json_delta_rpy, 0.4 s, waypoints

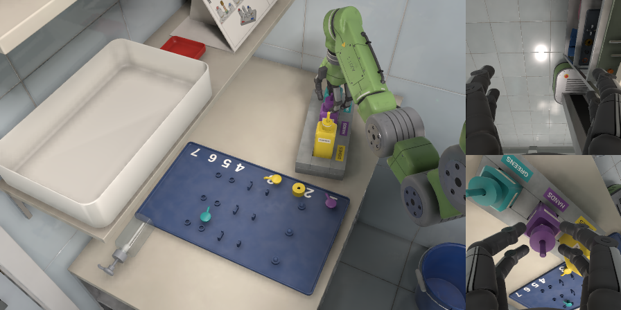R 457 -579 1000, 0 0 -100, -81 58 1, 44, tips 18 -30 147, 18 30 147, -18 29 146, -18 -30 147. L 467 359 963, 0 0 -100, 0 -100 0, 126, tips 18 74 147, 18 -74 147, -18 -74 147, -18 74 147. Base. Camera 189 321 1873, 37 -52 -77, -86 -51 -7

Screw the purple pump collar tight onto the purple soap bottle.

{"right": {"position": {"x": 1.2, "y": 0.2, "z": -0.3}, "rotation": {"roll": 0.1, "pitch": -0.2, "yaw": 41.3}, "thumb": {"thumb_x": 0.0, "thumb_y": -0.4, "thumb_z": -0.1}, "index": {"index_x": 0.0, "index_y": 0.3, "index_z": -0.1}, "ring": {"ring_x": 0.0, "ring_y": 0.8, "ring_z": -0.1}}, "left": {"position": {"x": 0.1, "y": -0.3, "z": 0.0}}, "base": {"forward": 0.0, "left": 0.3, "turn_left": 0.0}}
